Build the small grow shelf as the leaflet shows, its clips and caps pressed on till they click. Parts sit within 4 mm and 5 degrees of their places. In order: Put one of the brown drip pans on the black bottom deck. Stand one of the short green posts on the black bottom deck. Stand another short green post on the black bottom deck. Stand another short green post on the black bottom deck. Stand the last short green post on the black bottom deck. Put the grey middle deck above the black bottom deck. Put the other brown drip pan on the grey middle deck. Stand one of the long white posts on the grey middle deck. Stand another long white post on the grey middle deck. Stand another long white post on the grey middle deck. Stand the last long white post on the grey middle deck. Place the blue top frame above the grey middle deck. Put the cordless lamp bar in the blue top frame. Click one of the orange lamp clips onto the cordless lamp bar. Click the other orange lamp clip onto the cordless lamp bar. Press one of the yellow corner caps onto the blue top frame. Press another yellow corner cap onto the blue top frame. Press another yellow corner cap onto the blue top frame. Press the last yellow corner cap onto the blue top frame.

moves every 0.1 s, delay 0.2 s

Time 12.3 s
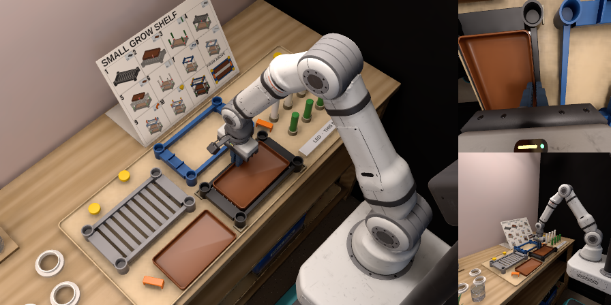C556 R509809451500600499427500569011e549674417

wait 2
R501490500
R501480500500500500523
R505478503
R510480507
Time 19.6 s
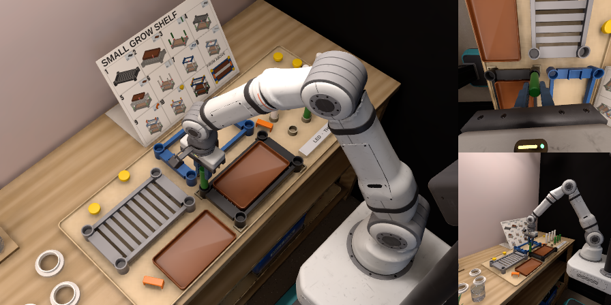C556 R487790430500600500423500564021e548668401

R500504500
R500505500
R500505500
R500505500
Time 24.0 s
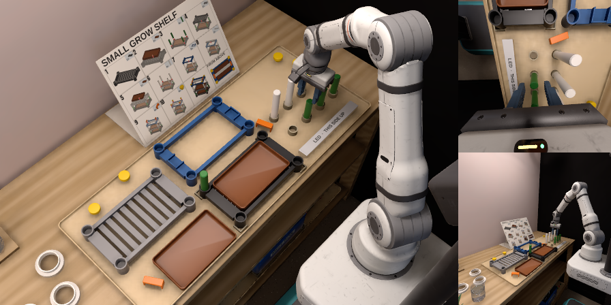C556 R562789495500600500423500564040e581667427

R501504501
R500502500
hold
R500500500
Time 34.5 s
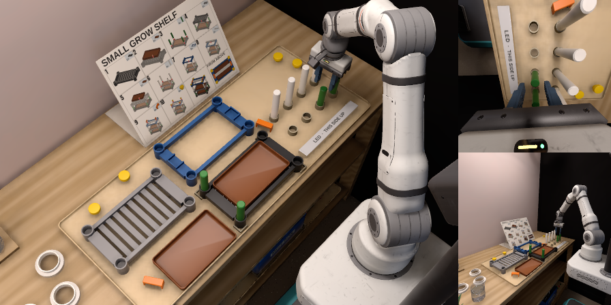C556 R575789508499600499423500564040e587672436

R500502500
hold
hold
R500500500
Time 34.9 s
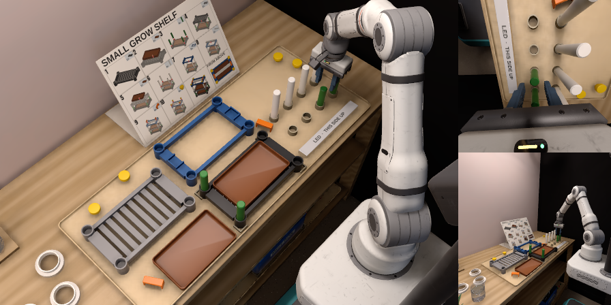C556 R576791509499600500423500564040e587673438

R500501500
R500507500
R500514500
R500518500
R500518499
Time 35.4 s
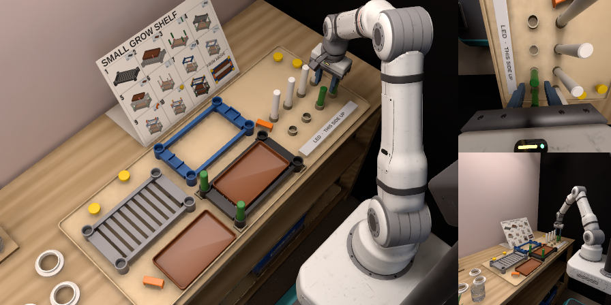C556 R576794509500600500423500564040e586674439

R500515499
R500511500
R500506500
hold
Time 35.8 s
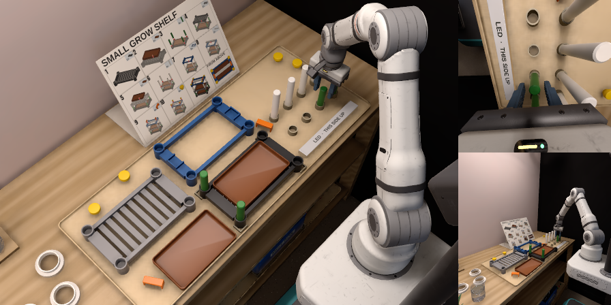C556 R576801509500600500423500564040e586677443

hold
hold
R500500500500500500469
hold
hold
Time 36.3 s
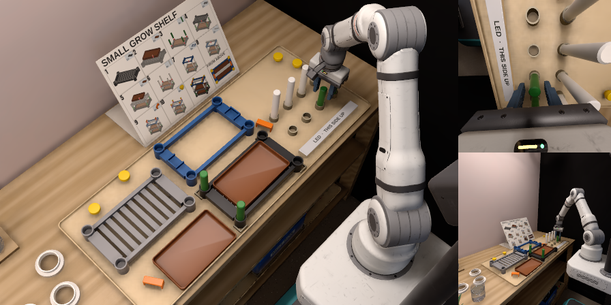C556 R576802509500600500423500564040e586677443

hold
hold
hold
R500495500
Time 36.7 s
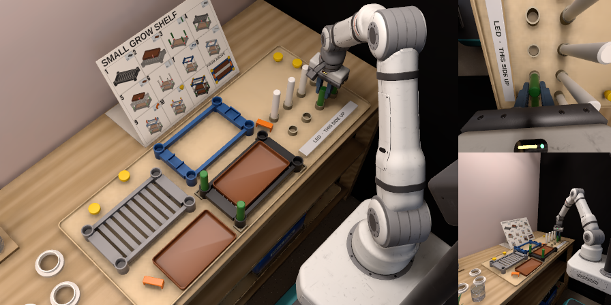C556 R576802509500600500423500564021e586677443

R500488500
R500480500
R499474499
R494472496
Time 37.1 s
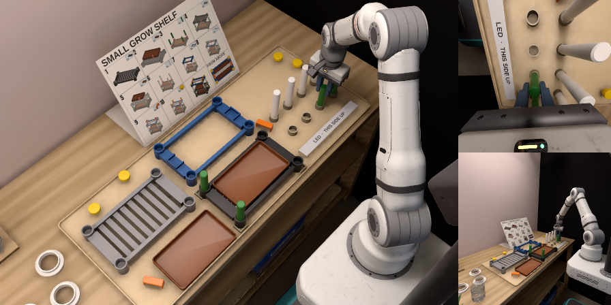C556 R576798509500600500423500564021e586676442

R487473490
R479476484
R471479478
R464483474
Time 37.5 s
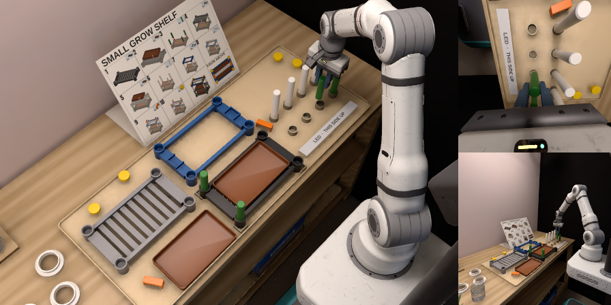C556 R572787506500600500423500564021e586671435

R461488472499500500500
R461492471
R460495471
R460498471
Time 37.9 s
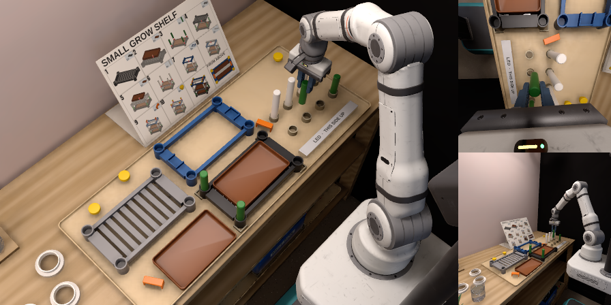C556 R556780494500600499423501564021e581666425

R460503471
R463507473
R467512475
R475516481
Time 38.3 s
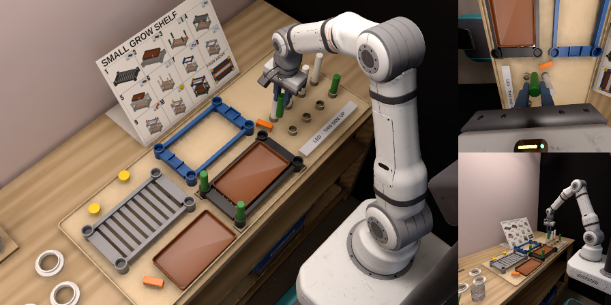C556 R539780482500600499423501564021e575664419

R484517489
R492515495
R498512498
R500508499
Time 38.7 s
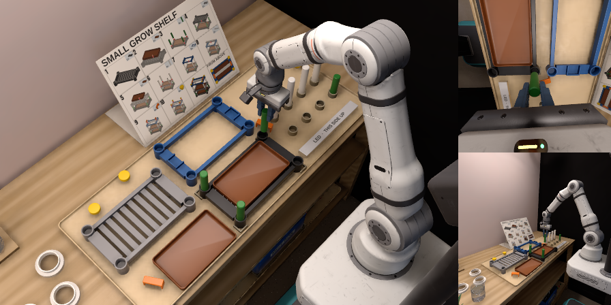C556 R529787475500600499423501564021e568665418

hold
hold
hold
hold
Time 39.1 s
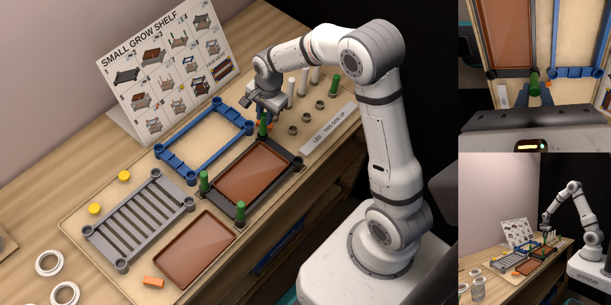C556 R529790474500600499423501564021e567667420

hold
R500501500
R500503500
R500504500
R500505500
R500505500
R500505500
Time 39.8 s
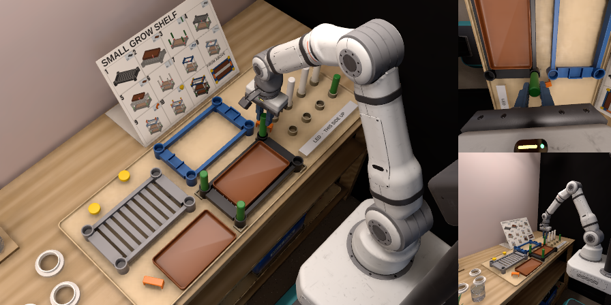C556 R529791474500600499423501564021e566667420

R500505500
R500505500
R500505500
R500505500
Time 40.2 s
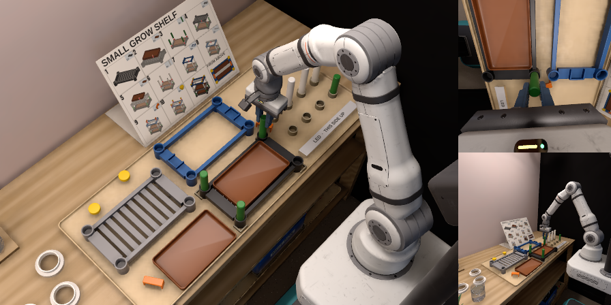C556 R529793474500600499423501564021e566668421

R500504500
R500504499
hold
R500501500500500500515
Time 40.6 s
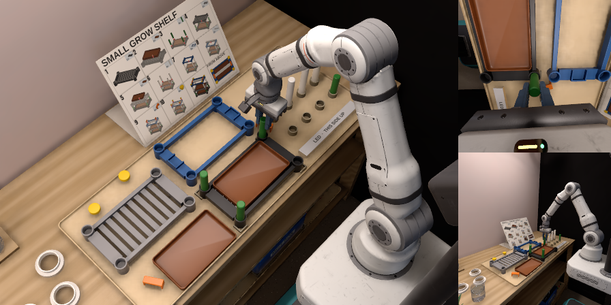C556 R529796475500600499423501564021e565669423

hold
R500500500500500500500
hold
hold
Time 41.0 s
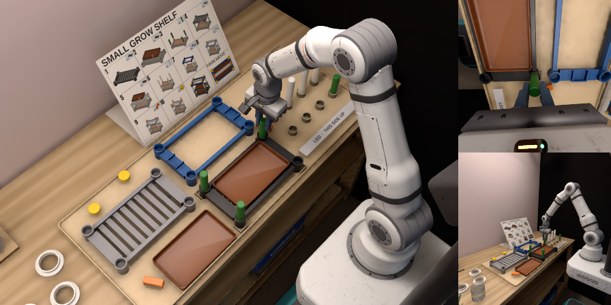C556 R529796474500600499423501564025e564669423

hold
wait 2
R500489500
R501477500
R502471501
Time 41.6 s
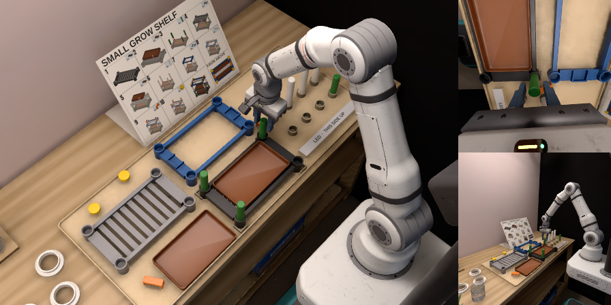C556 R529796474500600499423500564036e564669423

R505471503500500500504
R512475510
R520480516
R529486523
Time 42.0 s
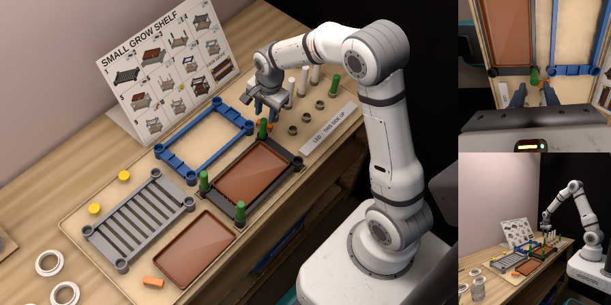C556 R530785475500600500423500564036e569665418

R536490529
R539495532
R540499532
R540501532
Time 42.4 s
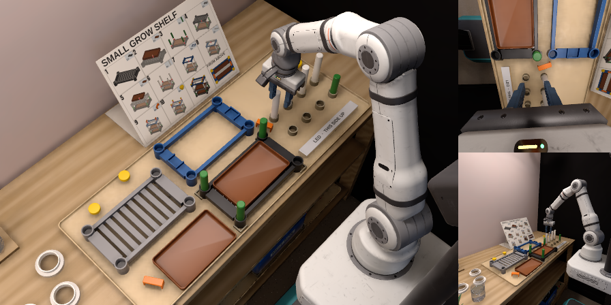C556 R541778485500600499423500564040e575664419

R541503532
R541505532
R540507532
R539509532
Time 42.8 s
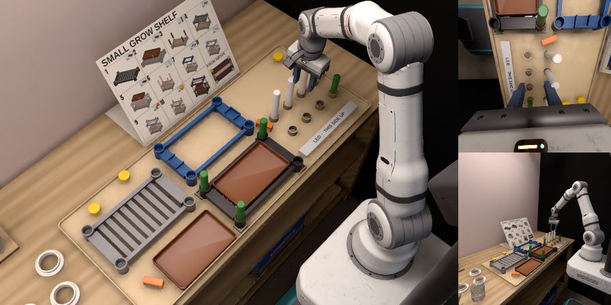C556 R559779499499600499423500564040e581666426

R539511531
R537515529
R533517526
R522516518
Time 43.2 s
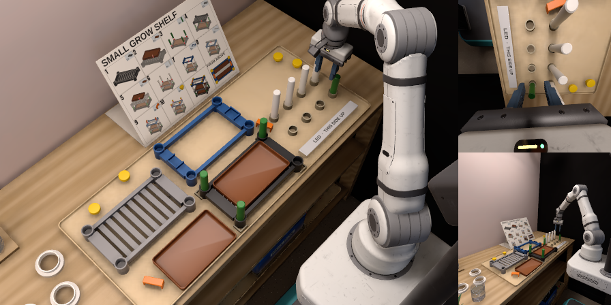C556 R577783513499600499423500564040e587672436

R512514510
R505510504
R502506501
R500503500
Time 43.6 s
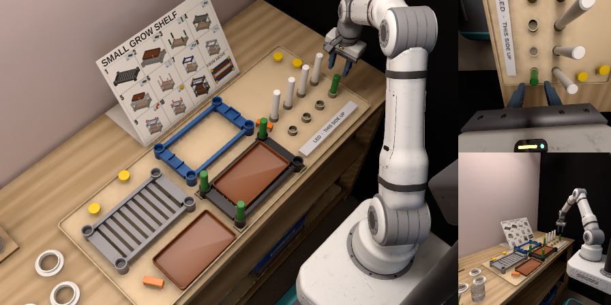C556 R587790521500600499423500564040e592678445

hold
hold
hold
R500506500
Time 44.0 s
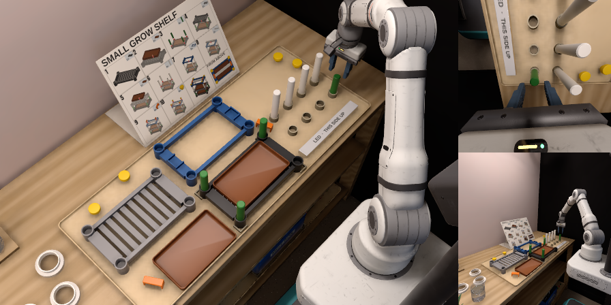C556 R588792521500600500423500564040e592679446

R500514500
R500519499
R500519499
R500515499
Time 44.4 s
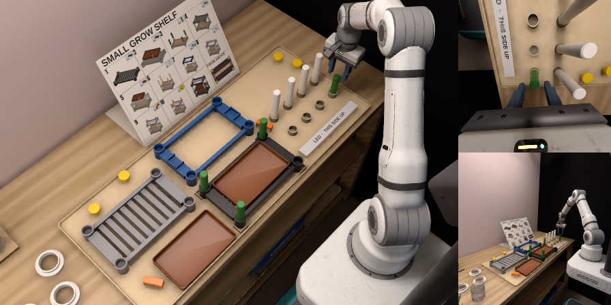C556 R588796521500600499423500564040e592680447

R500511500
R500505500
hold
R500500500
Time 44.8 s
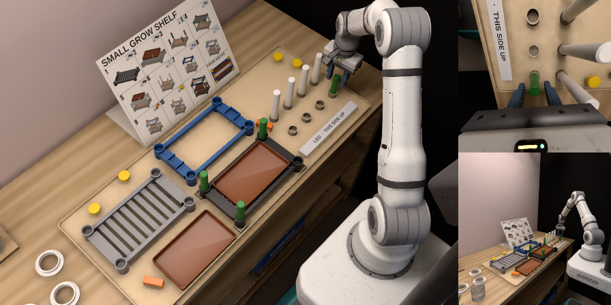C556 R588802521500600499423500564040e591683450

hold
R500500500500500500469
hold
hold
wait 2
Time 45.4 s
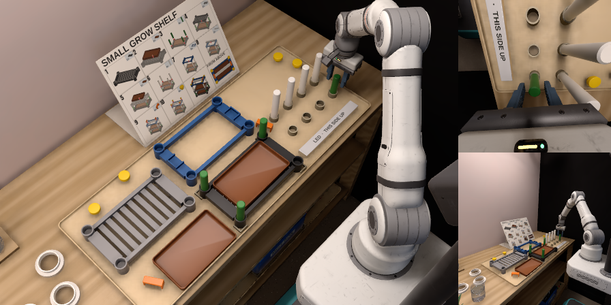C556 R588802521500600500423500564036e591683450

hold
R500498500
R500492500
R500484500
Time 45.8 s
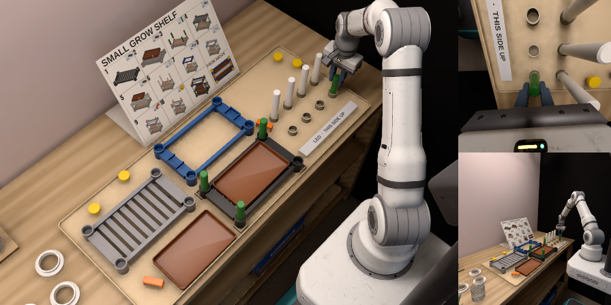C556 R588802521500600500423500564021e591683450

R500478499
R499477496
R494480488
R489483478
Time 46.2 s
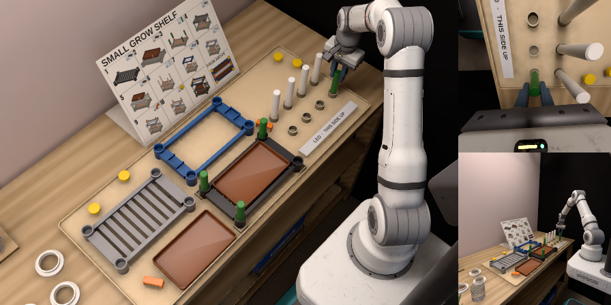C556 R588796521500600500423500564021e591680447

R483486466
R479489457
R477492452
R476494451
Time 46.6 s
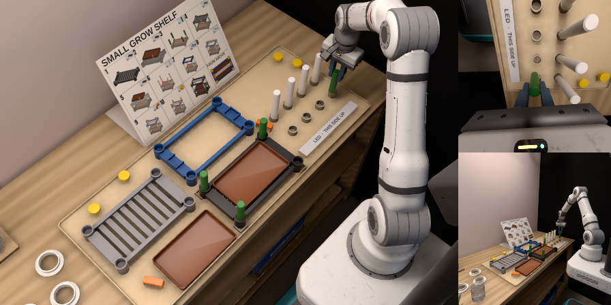C556 R583788512500600500423500564021e590673438

R476495451
R476496451
R476497451
R476498451
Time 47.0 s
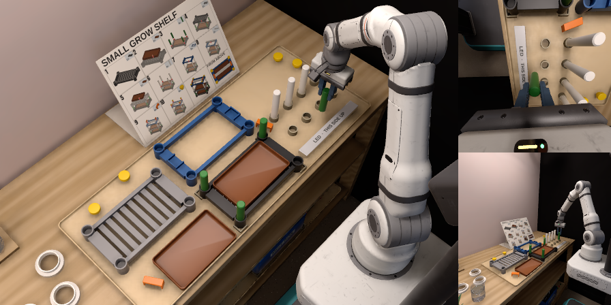C556 R572785490500600500423500564021e586664423

R476499451
R476500452
R478504455
R481508461
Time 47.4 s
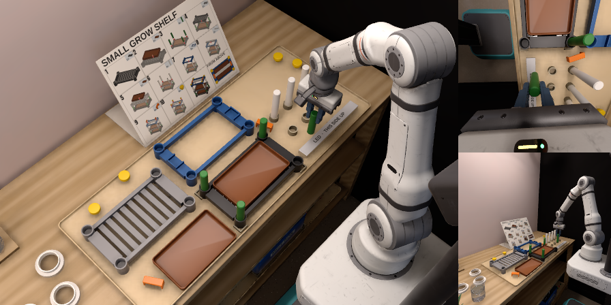C556 R562785469500600500423500564021e584658409

R487509475
R494509488
R498508496
R499506499
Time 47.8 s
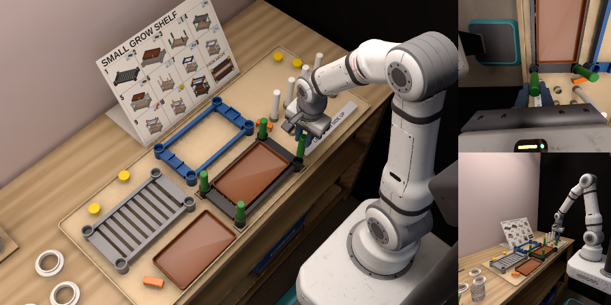C556 R554787453500600500423500564021e583657401

hold
hold
R500500500
hold
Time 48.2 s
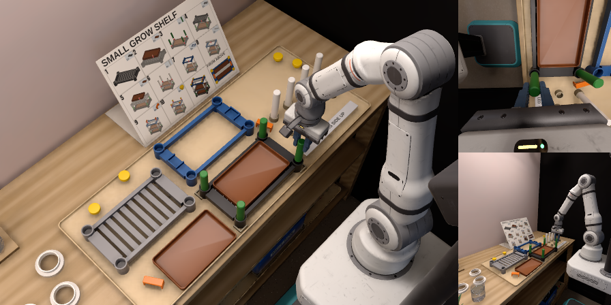C556 R553790451500600500423500564021e582657403

hold
R500501500
R500503500
R500504500
R500504500
R500505500
R500505500
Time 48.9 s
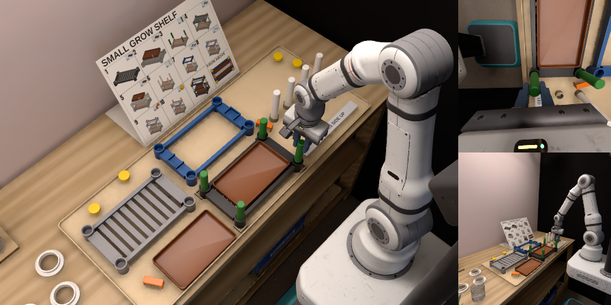C556 R553791451500600500423500564021e581658404

R500505500
R500505500
R500505500
R500505500
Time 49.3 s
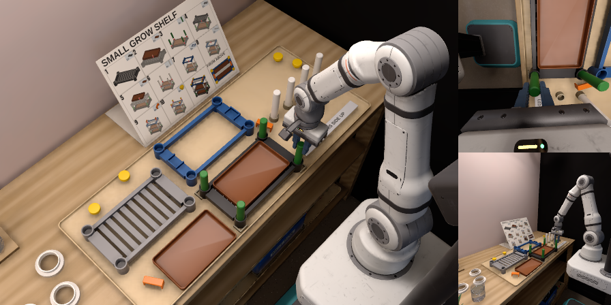C556 R553793451500600499423500564021e580658406

R500504500
R500504500
hold
R500501500500500500515
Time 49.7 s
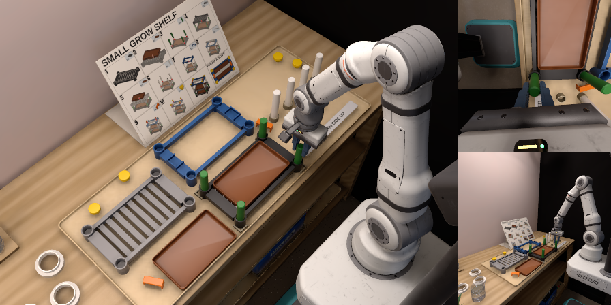C556 R553796451500600499423500564021e579659408

hold
hold
hold
hold
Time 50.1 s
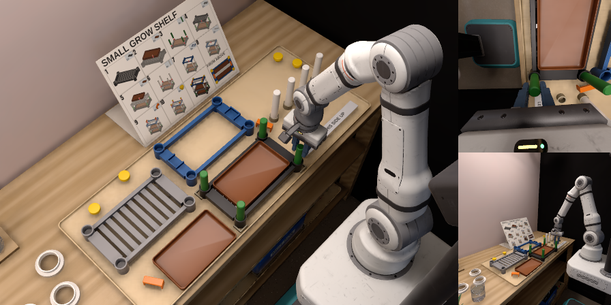C556 R553796452500600500423500564027e578659408

hold
R501488500
R500477499
R499475499
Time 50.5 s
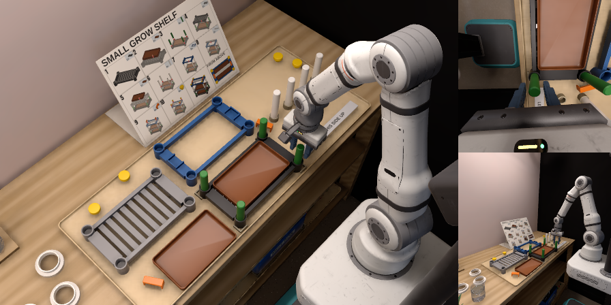C556 R553796451500600499423501564036e578659408

R496479498500500500494
R486482493
R475485485
R464489479
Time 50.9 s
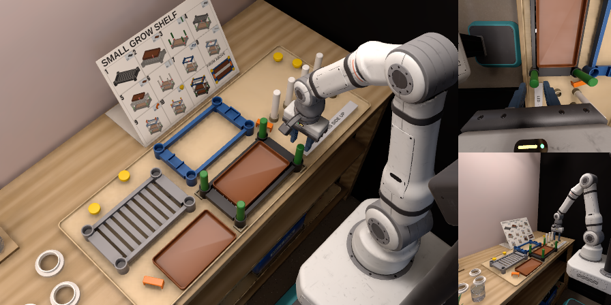C556 R552786451500600500423500564036e583656400

R457493476500501501500
R454495475
R454497474500501500500
R454500473499501500500
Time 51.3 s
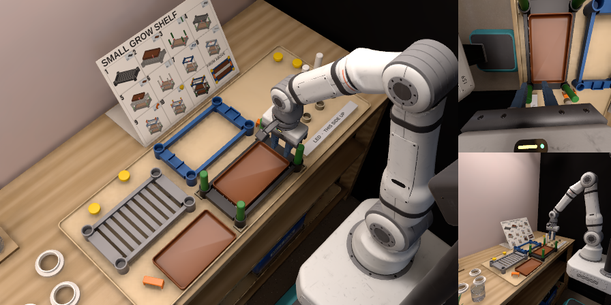C556 R535781441500600500423500564030e581656395

R453501473499501501500
R453502474
R453502474500501501500
R453504474
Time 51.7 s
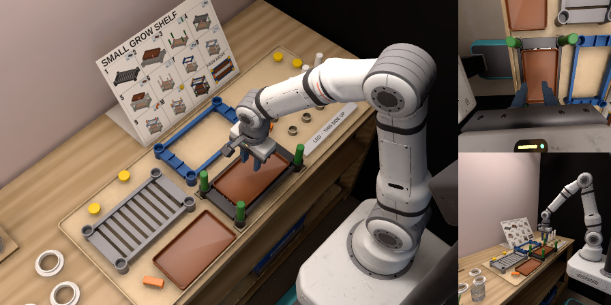C556 R515781430500600500424500565030e573657394

R454505474499501500500
R454506474499501500500
R454507474
R454509474500501501500
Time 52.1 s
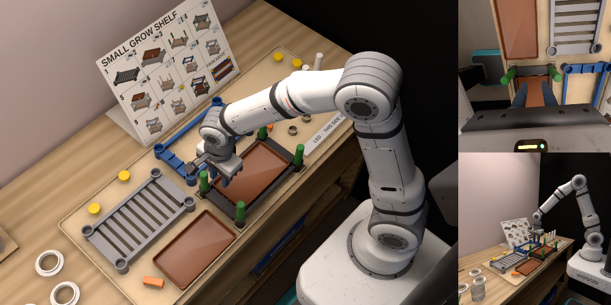C556 R495782419501600500425501566030e560661393

R455511474
R456514475
R457516476500501500500
R460521478
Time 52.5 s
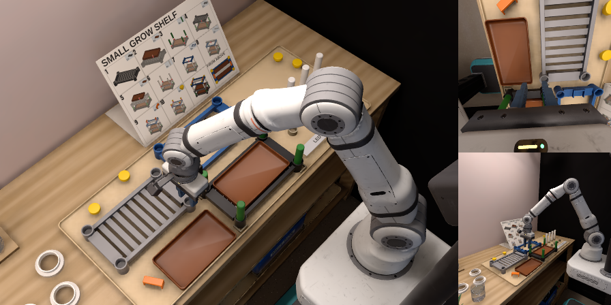C556 R475787407500600500426500567030e546667391

R465525481499501501500
R475525486
R486523492500500501500
R494518496
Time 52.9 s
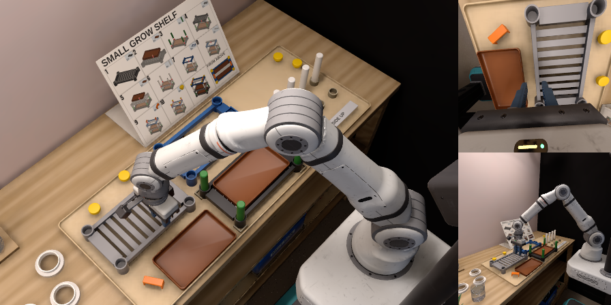C556 R459796398501600500427501568030e531678388

R498512499
R499505500
hold
R500500500
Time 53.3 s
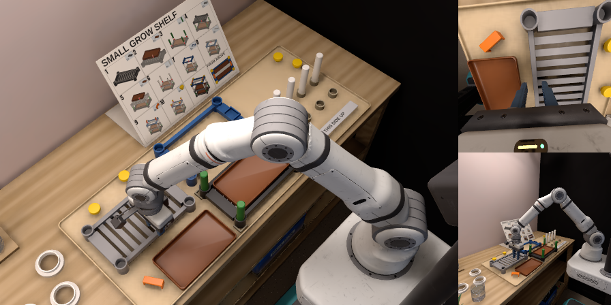C556 R456803397500600500427500568030e525683387

hold
R500502500
R500509500
R500517500
R500519500
R501515500
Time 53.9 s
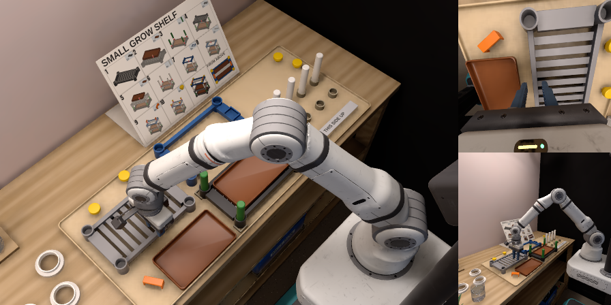C556 R456805397500600500427500568030e524684387

R501508500
R500502500
hold
hold
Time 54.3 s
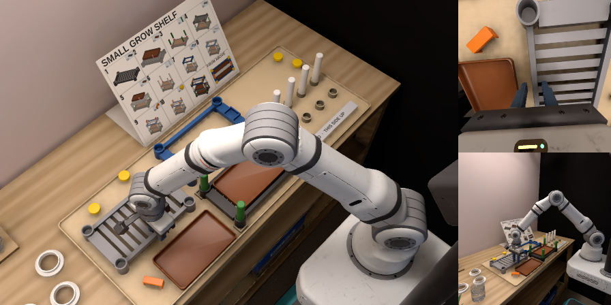C556 R456812397500600500427500568030e521687388

R500500500500500500470
hold
hold
hold
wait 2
